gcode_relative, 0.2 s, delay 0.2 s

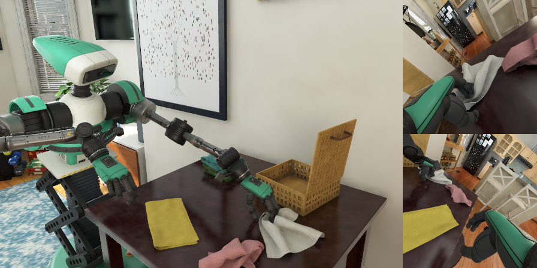R 543 -144 886, 9 8 -99, 100 0 9, 40, tips 15 19 124, 23 74 125, 6 74 125, -10 40 66, -22 39 59. L 811 189 760, 16 2 -99, -97 -16 -16, 36, tips 15 -21 124, 24 -73 125, 6 -72 125, -10 -41 65, -22 -40 59. Camera 1264 -603 1352, -63 71 -32, 75 66 -3

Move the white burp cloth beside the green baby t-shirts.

T2 G91 G1 X0.0 Y0.0 Z0.0 A0.0 B0.0 C0.0 S23.2
T2 M100 (thumb) 0.1 -3.5 0.0
T2 M100 (index) 0.0 2.6 0.0
T2 M100 (middle) 0.0 3.2 0.0
